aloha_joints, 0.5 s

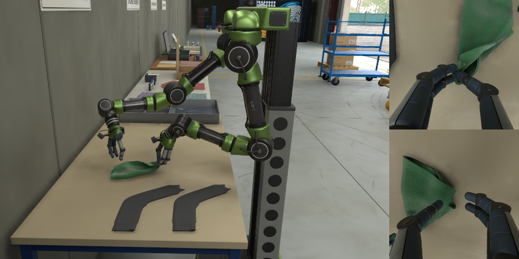R joints -18 46 42 41 -105 71, 626 40 884, -6 6 -100, 67 -74 -8, 40, tips 0 -29 145, 12 28 146, -12 28 147. L joints -15 -21 127 26 -61 128, 417 100 883, 31 0 -95, 51 -85 16, 0, tips 0 9 144, 12 -3 147, -12 -4 146. Torso joints 648. Base. Camera 251 1595 1556, 0 -95 -32, -100 -1 2
[-0.261, -0.373, 2.221, 0.452, -1.063, 2.233, 0.00, 0.000, 0.009, 0.144, 0.012, -0.003, 0.147, -0.012, -0.004, 0.146, -0.313, 0.795, 0.732, 0.723, -1.830, 1.232, 0.32, 0.000, -0.029, 0.145, 0.012, 0.028, 0.146, -0.012, 0.028, 0.147, 0.648, 0.000, 0.000, 0.000]

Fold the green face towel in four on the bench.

[-0.260, -0.373, 2.221, 0.452, -1.063, 2.234, 0.00, 0.000, -0.017, 0.129, 0.012, 0.019, 0.133, -0.012, 0.016, 0.135, -0.315, 0.796, 0.702, 0.734, -1.788, 1.242, 0.24, 0.000, -0.025, 0.145, 0.012, 0.025, 0.146, -0.012, 0.024, 0.146, 0.648, 0.000, 0.000, 0.000]
